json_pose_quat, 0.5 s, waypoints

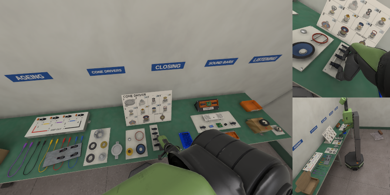R 262 -211 34, 8 14 -99, 97 -25 4, 15, tips 17 26 106, 18 68 108, 7 44 74, -10 40 66. Base. Camera 119 -33 857, 57 -28 -77, -44 -90 0
{"arm": {"position": [0.262, -0.211, 0.034], "rotation": [0.031, -0.788, -0.610, -0.072], "gripper": 0.015, "thumb": [0.017, 0.026, 0.106], "index": [0.018, 0.068, 0.108], "middle": [0.007, 0.044, 0.074], "ring": [-0.010, 0.040, 0.066]}, "base": [0.000, 0.000, 0.000]}

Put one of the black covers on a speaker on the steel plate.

{"arm": {"position": [0.264, -0.206, 0.029], "rotation": [0.031, -0.788, -0.611, -0.073], "index": [0.018, 0.067, 0.108], "ring": [-0.010, 0.040, 0.065]}}
